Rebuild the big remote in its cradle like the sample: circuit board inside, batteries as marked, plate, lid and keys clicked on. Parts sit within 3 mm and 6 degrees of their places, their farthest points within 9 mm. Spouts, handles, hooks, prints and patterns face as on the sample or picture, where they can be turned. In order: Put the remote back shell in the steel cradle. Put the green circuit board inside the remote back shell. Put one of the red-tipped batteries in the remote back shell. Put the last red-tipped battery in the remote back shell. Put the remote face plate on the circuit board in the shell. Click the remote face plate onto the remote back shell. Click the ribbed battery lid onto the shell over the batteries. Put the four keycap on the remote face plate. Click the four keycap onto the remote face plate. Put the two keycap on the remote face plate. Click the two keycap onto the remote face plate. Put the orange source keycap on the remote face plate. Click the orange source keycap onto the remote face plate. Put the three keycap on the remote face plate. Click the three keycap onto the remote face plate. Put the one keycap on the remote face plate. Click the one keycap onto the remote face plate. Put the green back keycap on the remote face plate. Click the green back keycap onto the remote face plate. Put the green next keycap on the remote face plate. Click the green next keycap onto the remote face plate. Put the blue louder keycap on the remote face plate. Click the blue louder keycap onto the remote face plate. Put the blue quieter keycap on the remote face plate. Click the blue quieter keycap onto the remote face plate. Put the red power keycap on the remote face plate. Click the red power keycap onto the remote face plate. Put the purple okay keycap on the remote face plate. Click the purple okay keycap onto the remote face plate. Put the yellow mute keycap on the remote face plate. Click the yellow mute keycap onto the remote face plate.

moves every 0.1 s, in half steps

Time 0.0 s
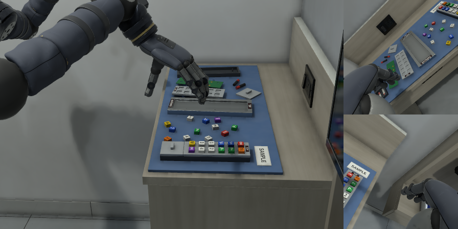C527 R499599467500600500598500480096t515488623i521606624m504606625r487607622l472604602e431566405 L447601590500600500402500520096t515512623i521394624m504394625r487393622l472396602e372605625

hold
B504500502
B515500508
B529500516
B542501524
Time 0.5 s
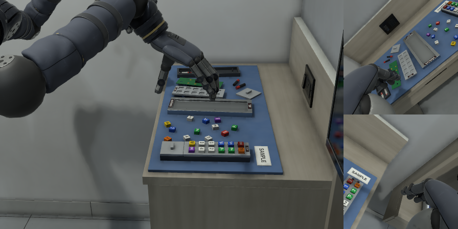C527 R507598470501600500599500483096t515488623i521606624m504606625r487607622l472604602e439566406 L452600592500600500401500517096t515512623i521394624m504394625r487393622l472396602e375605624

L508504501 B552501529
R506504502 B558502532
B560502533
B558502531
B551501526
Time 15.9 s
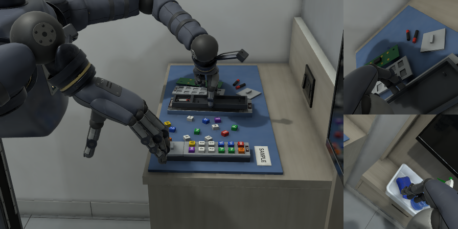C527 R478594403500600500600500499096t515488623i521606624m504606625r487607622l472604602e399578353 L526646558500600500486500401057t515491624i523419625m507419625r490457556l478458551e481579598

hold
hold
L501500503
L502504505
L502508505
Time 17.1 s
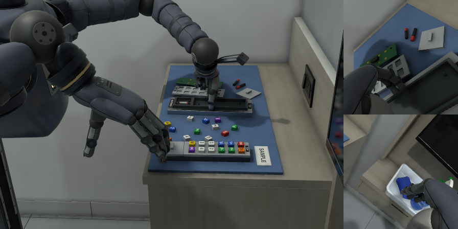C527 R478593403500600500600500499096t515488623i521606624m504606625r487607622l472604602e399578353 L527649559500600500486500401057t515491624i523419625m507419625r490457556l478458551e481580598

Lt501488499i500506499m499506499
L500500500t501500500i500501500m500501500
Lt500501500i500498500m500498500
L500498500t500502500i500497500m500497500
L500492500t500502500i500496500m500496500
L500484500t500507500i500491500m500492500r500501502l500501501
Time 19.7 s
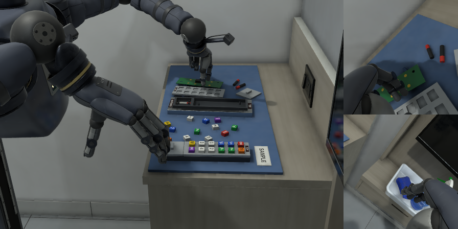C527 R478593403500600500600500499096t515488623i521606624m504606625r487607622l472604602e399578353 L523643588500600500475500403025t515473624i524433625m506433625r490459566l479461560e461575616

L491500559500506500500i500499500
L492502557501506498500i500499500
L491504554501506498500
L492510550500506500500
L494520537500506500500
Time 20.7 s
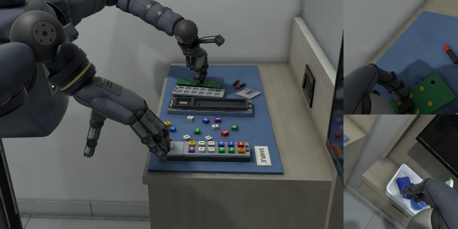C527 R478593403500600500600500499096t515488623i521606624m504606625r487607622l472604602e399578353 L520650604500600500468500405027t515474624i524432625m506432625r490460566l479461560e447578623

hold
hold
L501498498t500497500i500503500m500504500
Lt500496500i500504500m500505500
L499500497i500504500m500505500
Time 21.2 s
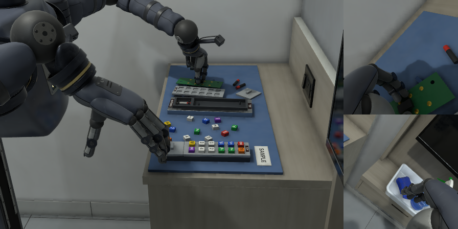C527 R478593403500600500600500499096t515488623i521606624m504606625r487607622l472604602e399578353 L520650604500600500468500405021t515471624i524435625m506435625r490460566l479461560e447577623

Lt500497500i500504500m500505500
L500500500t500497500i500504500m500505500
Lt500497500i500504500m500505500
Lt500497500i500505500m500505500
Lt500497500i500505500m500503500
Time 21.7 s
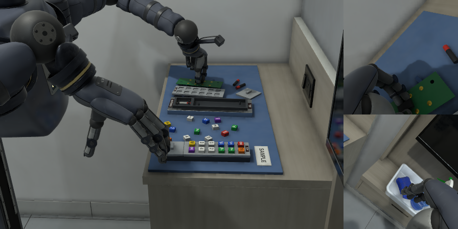C527 R478593403500600500600500499096t515488623i521606624m504606625r487607622l472604602e399578353 L520650604500600500468500405012t515468624i524441625m506442626r490460566l479461560e448577623

Lt500501500i500505500m500500499
L501498498t501496499i499501499m500503498r500500499l500500499
L502482492t501487496i499504498m499506497r500500497l500500498
L505468478t502480493i498507497m499509496l501500497
L514470448500496500500t502480493i498509497m499509496r500500497
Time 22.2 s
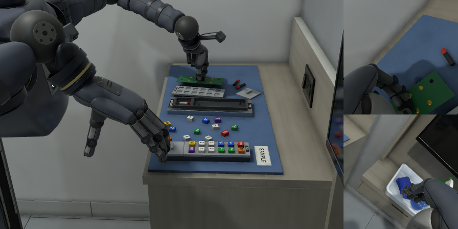C527 R478593403500600500600500499096t515488623i521606624m504606625r487607622l472604602e399578353 L521645601500600500468500405009t515467624i523442625m506443625r490460564l479461558e448576622

L522482421502490501500r500500497l501499497e568488466
L527490403502488501500r500500497
L528490401500488500500r500500497l500500498
L525492402500488500500r500500497l500500498
L525492402500488500500e579496433
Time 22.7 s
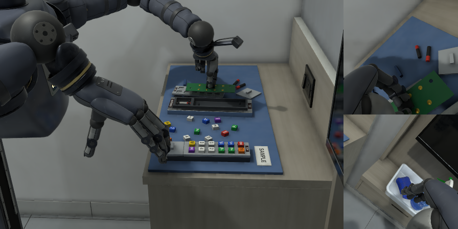C527 R478593403500600500600500499096t515488623i521606624m504606625r487607622l472604602e400578353 L528643575500600501479501402009t515467624i523442625m506443625r491460559l479460554e469575610

L524496404497488501500r499499497l500499498
L525498411497490501500
L516510436500494500500
L509518462500496500500t501482493r500499499l500499499
L503514486
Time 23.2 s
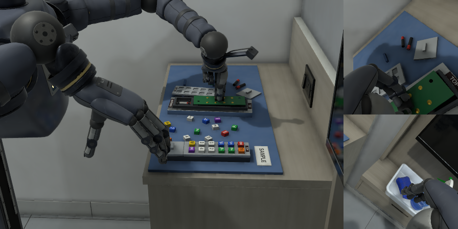C527 R478593403500600500600500499096t515488623i521606624m504606625r487607622l472604602e400578353 L532645557500600500486500401009t515466624i523442625m506443625r490459557l478459552e483577595

L502504496
Lt501482494r500498499l500499499
hold
L499500502500502500500
L501502503500506500500
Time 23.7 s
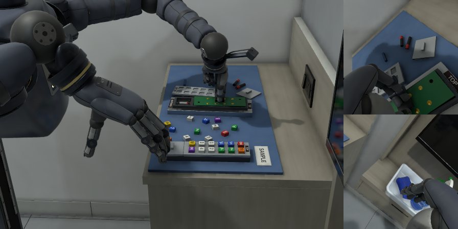C527 R478593403500600500600500499096t515488623i521606624m504606625r487607622l472604602e399578353 L533645557500600500485500401009t515466624i523443625m506443625r490457556l478458551e483577595

L502506505500510500500
L500512504
L499518502
L500520500
L501514498
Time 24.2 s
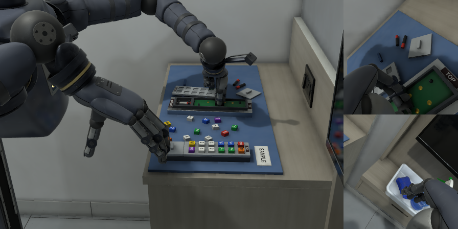C527 R478593403500600500600500499096t515488623i521606624m504606625r487607622l472604602e399578353 L533649558500600500481500402009t515466624i523442625m506443625r490457556l478458551e483579595

L500508500
L498504499
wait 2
L500502500t500487496i499507497m500507497
L500500500t500495499i500502499m500502499
Lt500501500i500499500m500499500
L500498500t500502500i500498500m500498500
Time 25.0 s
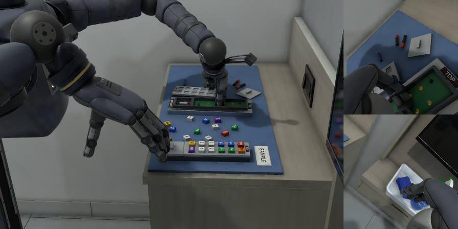C527 R478593403500600500600500499096t515488623i521606624m504606625r487607622l472604602e399578353 L533649558500600500481500402011t515468624i523441625m506442625r490457556l478458551e483579595

L500492500t500503500i500497500m500497500
L500486500t500504500i500496500m500496500e502484501
L500474500t500503500i500495500m500494500r500502504l501502503e499480502
L500468500l501503504
L500478500r500502507l500501503
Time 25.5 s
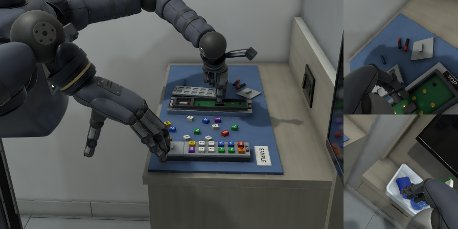C527 R478593403500600500600500499096t515488623i521606624m504606625r487607622l472604602e399578353 L533644558500600500481500402021t514472624i523436625m506436625r490459559l478460553e483576596

L500492500r500500504l500501502
Lr500500504l500500502
hold
Ll500500502
Lt500504501i500494501m500503498
Lt500516503i498480503m499515486r500500501l500500502
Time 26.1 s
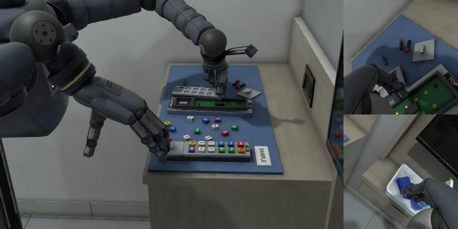C527 R478593403500600500600500499096t515488623i521606624m504606625r487607622l472604602e399578353 L533643557500600500481500402023t514473624i523434626m506435625r490459564l478461557e483576596

Lt500530501i497470501m499523467l501500502
Lt501533498i494469497m500517460r500501501
Lt501524496i494479495m501506470
Li495490497m501500485
hold
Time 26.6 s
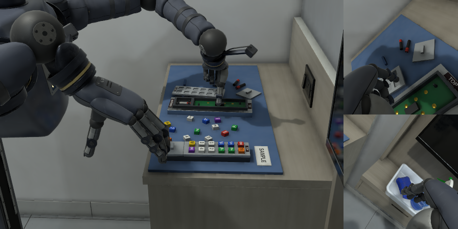C527 R478593403500600500600500499096t515488623i521606624m504606625r487607622l472604602e399578353 L533643558500600500481500402069t515510623i516395624m506457579r490460566l479461559e483576596

Lm500499496
Lm500499497
L500500500500502500500t500492501i500503501
L502500505501506498500t500485501i500511502
L504500514501512498500t500484497i500511501
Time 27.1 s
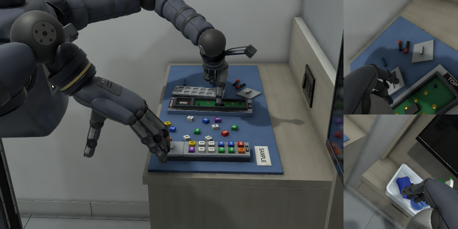C527 R478593403500600500600500499096t515488623i521606624m504606625r487607622l472604602e399578353 L533643558500600500478500402056t515501624i515403626m506456575r490460566l479461559e482576596

L508500523500520500500t500486490i500513497
L511500526500526500500t500487483i500511491
L514500533500530500500t501490487i501514483
L516500538501534498500t501487492i501511486
L515500540501538498500t501489497i501510492
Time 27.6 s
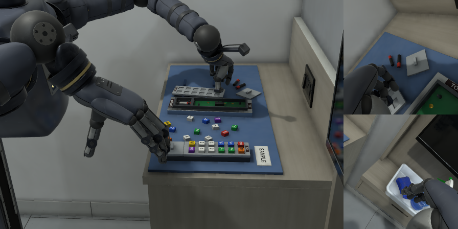C527 R478593403500600500600500499096t515488623i521606624m504606625r487607622l472604602e399578353 L537643567500600500452501412025t517480607i516424609m506456575r490460566l479461559e476575604

L515502540500540500500t500494499i501509498
L517502541500540500500t501494500i501505500e458492536
L519502542501538498500i501505500
L519500542501538498500t500502500i500501500
L516500542501538498500t500502499i501506498m500500498r500500499l500500499
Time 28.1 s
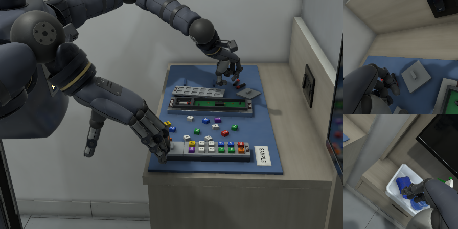C527 R478593403500600500600500499096t515488623i521606624m504606625r487607622l472604602e400579353 L542644578501600501423501436015t517474607i517432608m506456575r490460566l479461559e465574613

L516500542501538498500t500499500i500503500m500500499r500500501l500500501
L517500541500540500500t500500499i500501500r500500501
L517502541500540500500t500495499i500504499m500500499r500499499l500500499
L517502541501538498500t500500499i500501500m500500501r500499500l500501500e471498516
L516502542501538498500t500496499i501504499m500500499r500500499l500500499e472496514
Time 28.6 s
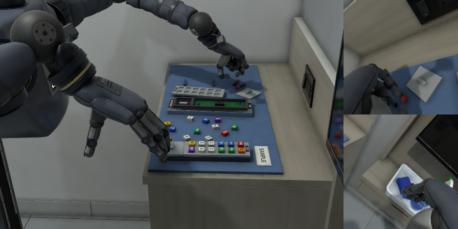C527 R478593403500600500600500499096t515488623i521606624m504606625r487607622l472604602e400578353 L546644589501600501405502468011t517472605i518436607m506457573r490459565l479461559e455575619

L516500542498540499500t500500501i500498501m500500501r500500501l500500501e476498512
L516502542498540499500
L517502541501538498500
L517504541501538498500
L517506541500540500500
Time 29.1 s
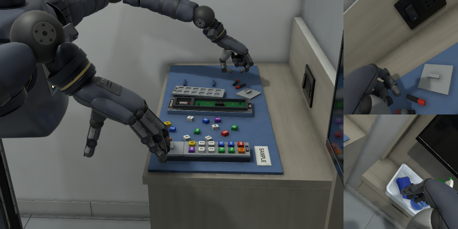C527 R478593403500600500600500499096t515488623i521606624m504606625r487607622l472604602e400578353 L551645600502600500400502504011t517472607i518434608m506457574r490459566l478461560e451575621

L514514537500540500500
L514524530501540498500
L509532521501540498500
L504536514501538498500
L502536505501532498500
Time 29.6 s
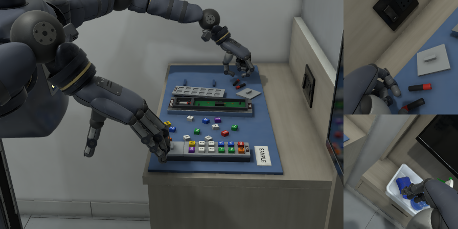C527 R478593403500600500600500499096t515488623i521606624m504606625r487607622l472604602e400578353 L554652607503600499408503538011t517472607i518434608m506457574r490459566l478461560e455581619

L502532501500524500500
L501524498498514499500
L498520499
hold
L500504500
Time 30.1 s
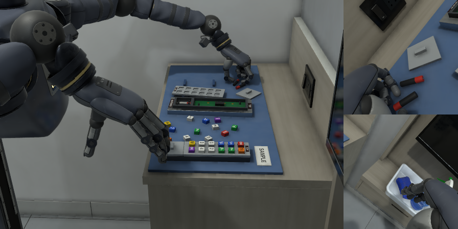C527 R478593403500600500600500499096t515488623i521606624m504606625r487607622l472604602e400578353 L554657607503600498411504546011t517472606i518434608m506457574r490459566l478461560e457586618

L500502500
hold
Lt500497500i500503500
Lt500495500i500505500
L499502497i500505500
Li500505500
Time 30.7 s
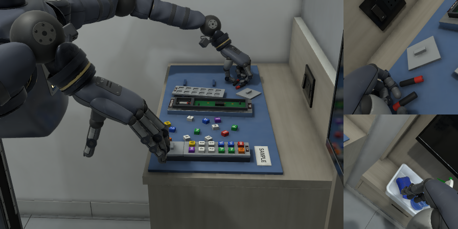C527 R478593403500600500600500499096t515488623i521606624m504606625r487607622l472604602e400578353 L554657606503600498411504546005t517468606i518439608m506457574r490459566l478461560e457586618

Li501505500
Lt501498500i501505500
Lt500498500i500505500
Lt500497500i500505500
Lt500500499i500501499
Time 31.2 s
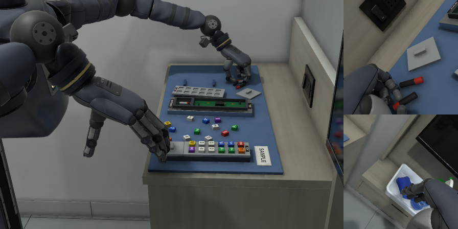C527 R478593403500600500600500499096t515488623i521606624m504606625r487607622l472604602e400578353 L554657606503600498411504546000t517466607i518444609m506457574r490459566l478461560e457585618

Lt501498498i501503497m500500498r500500498l501500498
L499500502t501495497i501505496m500500497r500500497
L497478501500508500500m500500497l501500497
L496452495501518498500t501494498i501505498m500500497r500500497e495482504
L476442476501534498500m500500497r500500497l501500497e488478510
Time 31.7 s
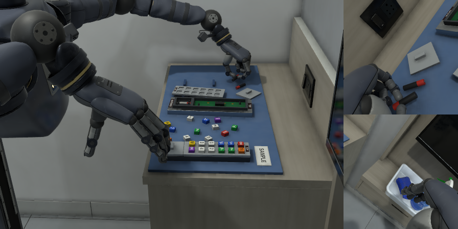C527 R478593403500600500600500499096t515488623i521606624m504606625r487607622l472604602e400578353 L553651605503600498416504554000t518465606i519445607m506457570r490460562l479461556e457584618

L450448453500548500500i501506498m500500497e474480515
L430468436500556500500m500500497r500500497l500500498
L421488426499558502500t500494497m500500497l500500498
L419498423499560502500m500500497r499500497l500500498
L418500420499560502500
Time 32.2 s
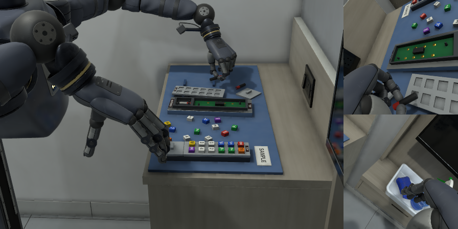C527 R478593403500600500600500499096t515488623i521606624m504606625r487607622l472604602e400579353 L533646587502600497455503589000t517465606i519445608m506456565r490460558l479461553e449581622

L418500420499560502500m500499498r500499498l500499498
L417500422499560502500
L417502422499558502500e497498501
L422504425499556502500m500499499r499499499l500499499e503496499
L440514443499542502500e505500498
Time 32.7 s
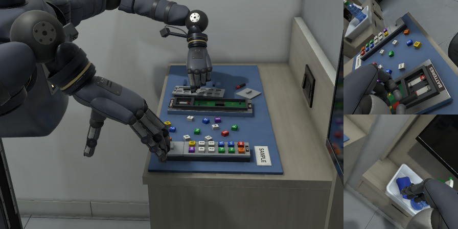C527 R478593403500600500600500499096t515488623i521606624m504606625r487607622l472604602e399578353 L511646567500600497507503600000t517465606i519445608m506455563r490459557l478459551e447581623

L461524463499524502500
L483518482500512500500r500498499l500499500
L496508495500504500500
hold
hold
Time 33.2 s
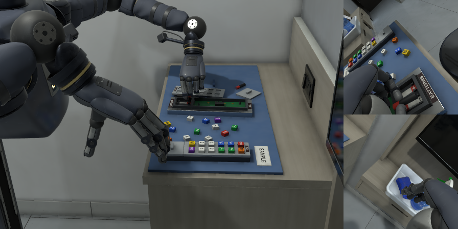C527 R478593403500600500600500499096t515488623i521606624m504606625r487607622l472604602e400579353 L508649563500600497514503599000t517465606i519445608m506455563r490457556l478458551e448582623

L498504499499492502500
L498508499500486500500
L497510501500488500500
L499508502
L500506500
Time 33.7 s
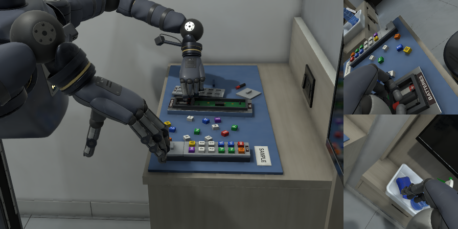C527 R478593403500600500600500499096t515488623i521606624m504606625r487607622l472604602e400579353 L508651563499600497507503600000t517465606i519445608m506455563r490457556l478458551e446582623

hold
hold
hold
Lt501497499i501503498
L500498500t501500500i500501500
Lt500502500i500499500
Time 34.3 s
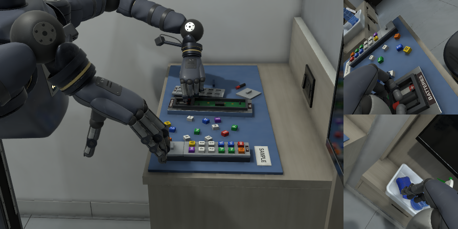C527 R478593403500600500600500499096t515488623i521606624m504606625r487607622l472604602e400579353 L508651563499600497507503600000t518465606i519444608m506455563r490457556l478458551e446583623

Lt500503500i500497500
Lt500504501i500496499
Lt500502500i499495500m500501502r500501501l500501501
Lt499500500m500501504r500501502
Lt500499500l500501501
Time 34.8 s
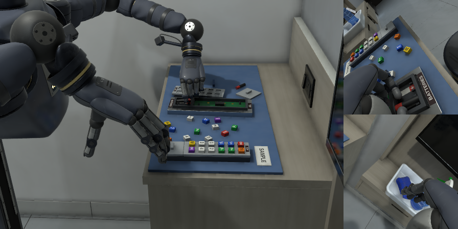C527 R478593403500600500600500499096t515488623i521606624m504606625r487607622l472604602e400579353 L508651563499600497507503600006t517469606i518439608m506456565r490458557l478459551e446583623

Lm500501505r500500503l500500503
Lr500500503l501500503
L500494500m500500503r500500503l500500503
L500486500
L500484500m500500502r500500502l500500502
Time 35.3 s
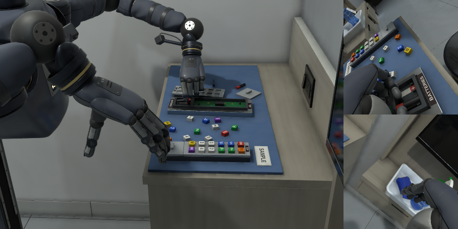C527 R478593403500600500600500499096t515488623i521606624m504606625r487607622l472604602e400579353 L508650563499600497507503600006t517468606i518438608m506456570r490458561l478459555e446582623

Lm500500502r500500502
Lm500500502
Lm500500502r500500502l500500501
Lm500500502
L498500508496504500500m500500502l500500501
L492500523489512499500r500501501
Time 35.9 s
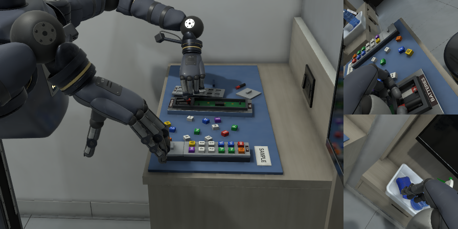C527 R478593403500600500600500499096t515488623i521606624m504606625r487607622l472604602e400579353 L507649564499600495508505600005t517468606i518438608m506457573r490458564l478459557e445582624

L493502526488512501500
L497504514495506502500r500501501l501501501
L499506502r500501501
L498508499
L500514500r500501501
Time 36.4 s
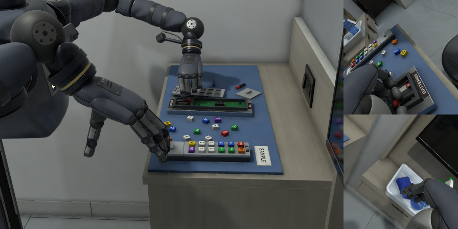C527 R478593403500600500600500499096t515488623i521606624m504606625r487607622l472604602e400579353 L506650567499600490514510599005t517468606i518438608m506457574r490459565l478460559e444583624

L501522503l500501501
L499526502500498500500
L498530504
L498532504502498501500l501500500
L498536508502498501500i499498504
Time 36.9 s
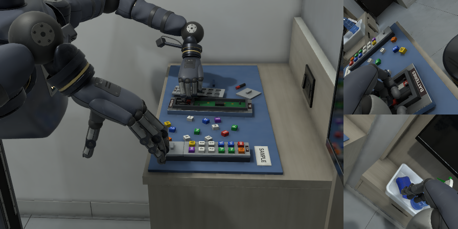C527 R477593402500600500600500499096t515488623i521606624m504606625r487607622l472604602e400579353 L507653566499599490512510599004t517468606i519440603m506457574r490460566l478461559e445584623

L497536510i499497506
Li499497507
L498524508i498497508
L497502505504504502500t500501501i498497509
L497494505i498496510
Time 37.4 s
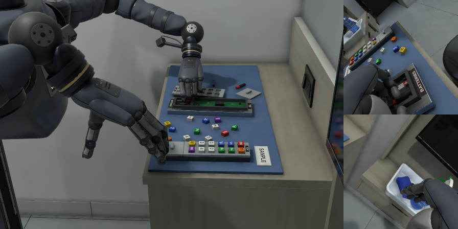C527 R478594403500600500600500499096t515488623i521606624m504606625r487607622l472604602e400579353 L507652567499599490513510599005t517468606i518440606m506457574r490460566l479461559e445584623

L498498504i498495508
R500498500
Li499495503
hold
L506498506500498500500t500504500i499490501e503492499
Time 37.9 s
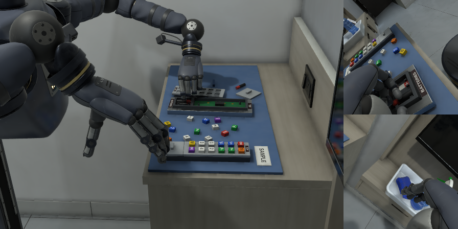C527 R478593403500600500600500500096t515488623i521606624m504606625r487607622l472604602e400579353 L506651567499600490513510599006t517468606i518439610m506457574r490460566l479461559e445584624

L517480511503492499500
L541474524503480499500i499493499
L567484540503466499500i500502497
L585494552503456499500i501504497
L592500556502454501500i501504498
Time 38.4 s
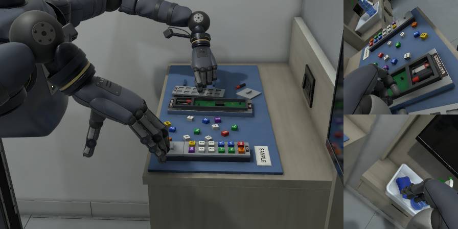C527 R478593403500600500600500499096t515488623i521606624m504606625r487607622l472604602e399578353 L520647575501600492490508599013t517472606i517432609m506457574r490460566l479461559e447583623

L592500558502454501500e533498486
L592500556503454499500e536496483
L592498556503452499500
L592500556504452500500
L587510553504454500500
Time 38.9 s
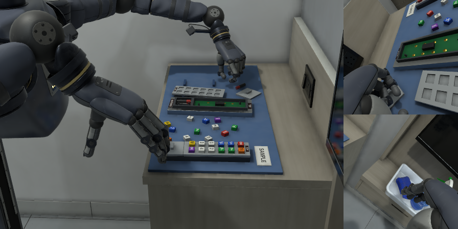C527 R478593403500600500600500499096t515488623i521606624m504606625r487607622l472604602e400578353 L545647591502600495449506586012t517472606i517434608m506457574r490460566l479461559e458583617

L578528549503454499500
L556542535503462499500
L527550517504476502500
L509540505502488501500
hold
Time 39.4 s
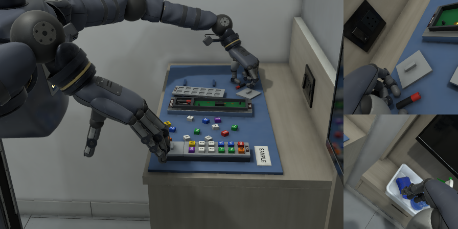C527 R478593403500600500600500499096t515488623i521606624m504606625r487607622l472604602e400578353 L558657599502600497426503568012t517472606i517434608m506457574r490460566l479461559e466588612

hold
L498502499
hold
hold
Lt500498500i500505500
L498502499500498500500t500497500
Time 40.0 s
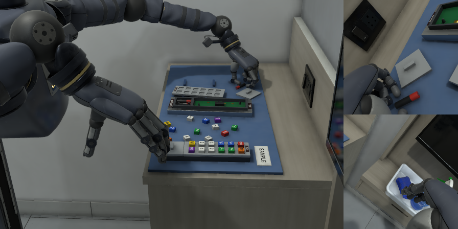C527 R478593403500600500600500499096t515488623i521606624m504606625r487607622l472604602e400578353 L557657599503600497426504567010t517471606i518436608m506457574r490460566l479461559e465588612

Lt500497500i500505500
Lt501497500i501505500
Lt501497500i501505500
Lt500497500i500505500
Lt500497500i501505500
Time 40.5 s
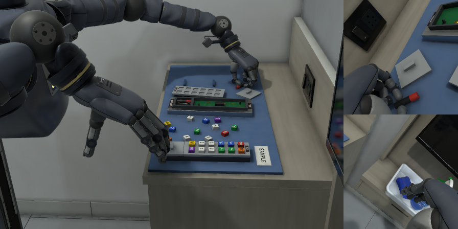C527 R478593403500600500600500499096t515488623i521606624m504606625r487607622l472604602e400578353 L557657598503600497426504567002t518467606i518443608m506457574r490460566l479461559e465588612

Lt500497500i501505500
Lt500501500i500501500
L500498500t500499499i500502498m500500499r500500499e500492500
L498482499502504501500t501496497i501504497m500500497r500500497l500500497e499484502
L496458498500512500500t501494497i501505497e501480503
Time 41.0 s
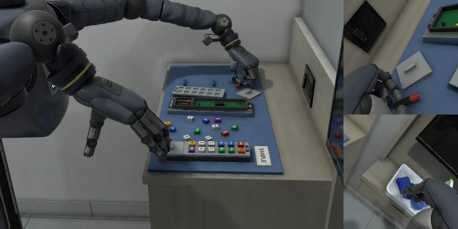C527 R478593403500600500600500499096t515488623i521606624m504606625r487607622l472604602e399578353 L557655598502600498427503569000t518466606i519445607m506457572r490460564l479461558e465587612

L478444482500524500500m500500497r500500497
L458444464500532500500t500494498i500506497m500500497r500500497l501499498
L439464449500538500500i501506497m500500497r500500497l501499498
L427488441500540500500m500500497r500500497l501499498
L423500436500542500500m500500497r500500497l500500498
